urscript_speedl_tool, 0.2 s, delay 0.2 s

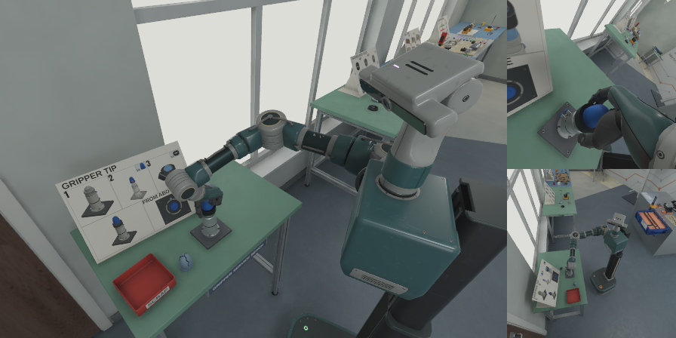R -151 706 650, 0 100 -1, 55 1 84, 62, tips 15 9 125, 23 86 126, 6 85 126, -10 43 57, -22 42 51. Base. Camera 844, 1 63 78, 100 -1 0

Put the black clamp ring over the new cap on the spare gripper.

speedl(in_tool([0.000, 0.000, 0.000, 0.01, 0.01, -2.21]), a=5)
rq_move(73)
set_thumb([0.000, 0.000, 0.000])
set_index([0.000, 0.000, 0.000])
set_middle([0.000, 0.000, 0.000])
set_ring([0.000, -0.009, 0.017])
set_little([0.006, -0.005, 0.018])
set_base([0.000, 0.000, 0.00])
